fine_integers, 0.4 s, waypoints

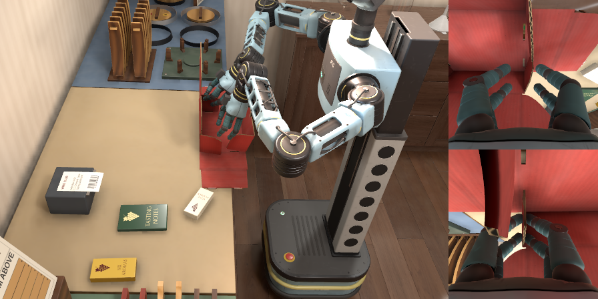R 496 -118 878, 63 3 -77, -3 100 1, 0, tips 18 -6 130, 19 8 131, -19 6 129, -19 -7 131. L 448 105 919, 32 0 -95, -3 100 -1, 38, tips 19 27 131, 19 -27 131, -19 -27 131, -19 27 131. Base. Camera 518 1216 1803, -5 -75 -66, -100 2 5
49625,-11756,87779,-370,24548,222,0,1841,-591,13031,1857,759,13106,-1857,618,12946,-1857,-740,13084,44759,10507,91902,-410,28113,-32,3774,1850,2679,13124,1857,-2716,13111,-1857,-2736,13107,-1857,2658,13099,0,0,0

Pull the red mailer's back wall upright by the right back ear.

49663,-11826,87569,-403,24660,156,0,1852,630,12385,1857,-1283,12022,-1857,-800,12154,-1857,1174,12020,44771,11107,88102,-400,27947,24,3801,1852,2762,13128,1857,-2755,13071,-1857,-2791,13105,-1857,2652,13093,18,-3,1
